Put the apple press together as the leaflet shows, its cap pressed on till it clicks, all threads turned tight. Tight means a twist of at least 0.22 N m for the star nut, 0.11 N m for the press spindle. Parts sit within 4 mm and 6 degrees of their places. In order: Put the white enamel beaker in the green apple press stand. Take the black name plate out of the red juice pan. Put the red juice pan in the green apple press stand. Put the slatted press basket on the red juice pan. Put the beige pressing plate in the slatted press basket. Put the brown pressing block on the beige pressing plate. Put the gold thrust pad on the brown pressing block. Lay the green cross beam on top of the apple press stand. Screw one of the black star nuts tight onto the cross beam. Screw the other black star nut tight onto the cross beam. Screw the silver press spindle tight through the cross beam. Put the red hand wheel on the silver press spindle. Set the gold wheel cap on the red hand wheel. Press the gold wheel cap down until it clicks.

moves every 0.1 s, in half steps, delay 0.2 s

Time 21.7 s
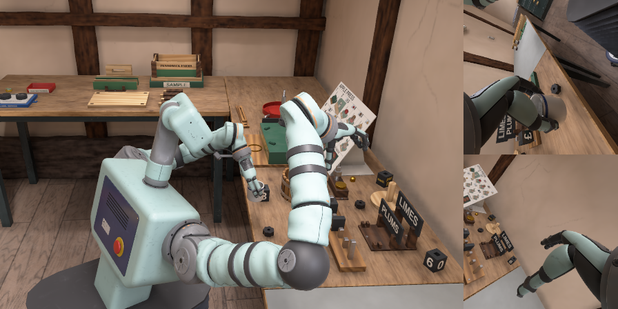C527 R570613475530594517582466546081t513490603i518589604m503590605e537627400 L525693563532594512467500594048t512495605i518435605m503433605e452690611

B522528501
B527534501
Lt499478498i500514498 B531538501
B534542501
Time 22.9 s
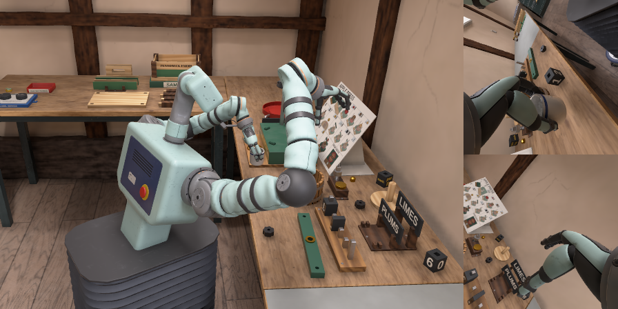C527 R574613542530594517581466547081t513490603i518589604m503590605e541627466 L529694630532594512466500594048t511495605i518435605m503433605e456690677

Lt503478498 B539550501
B537546501
B533542501
B529538501
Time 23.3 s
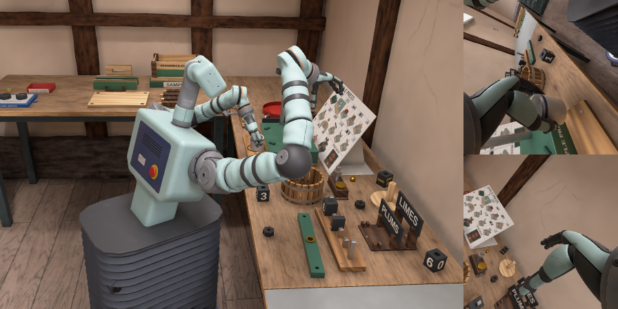C527 R576613572530594517581466547081t513490603i518589604m503590605e543627496 L530694659532594512466500594048t511495605i518435605m503433605e457690706

B526533501
B522528500
B517522500
B512515500
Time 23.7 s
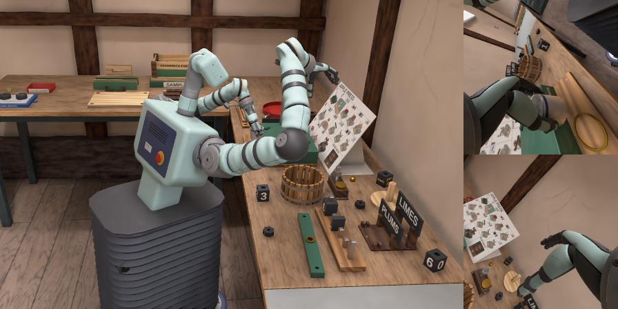C527 R577612597530594517581466547081t513490603i518589604m503590605e545627522 L531694684532594512465500594048t512495605i518435605m503433605e458690732

B507509500
hold
hold
hold
